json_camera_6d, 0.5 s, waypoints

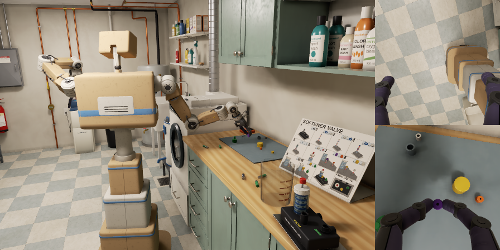R 405 59 1873, 54 71 45, 44 22 -87, 11, tips 0 -14 146, 0 14 147. L -767 -135 1998, 2 97 26, 100 -3 2, 126, tips 0 75 146, 0 -74 147. Base. Camera 642, -2 -97 -26
{"right": {"position": [0.405, 0.059, 1.873], "rotation": [0.720, -0.668, 0.190, 0.436, 0.221, -0.872], "gripper": 0.011, "thumb": [0.000, -0.014, 0.146], "index": [0.000, 0.014, 0.147]}, "left": {"position": [-0.767, -0.135, 1.998], "rotation": [-0.031, -0.256, 0.966, 0.999, -0.031, 0.024], "gripper": 0.126, "thumb": [0.000, 0.075, 0.146], "index": [0.000, -0.074, 0.147]}, "base": [0.000, 0.000, 0.000]}

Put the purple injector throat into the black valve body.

{"right": {"position": [0.412, -0.092, 1.835], "rotation": [0.436, -0.836, 0.334, 0.763, 0.147, -0.629], "gripper": 0.000, "thumb": [0.000, -0.005, 0.142], "index": [0.000, 0.000, 0.141]}, "left": {"position": [-0.767, -0.135, 1.999], "rotation": [-0.031, -0.256, 0.966, 0.999, -0.031, 0.024], "gripper": 0.126, "thumb": [0.000, 0.075, 0.146], "index": [0.000, -0.074, 0.147]}, "base": [0.000, 0.000, 0.000]}
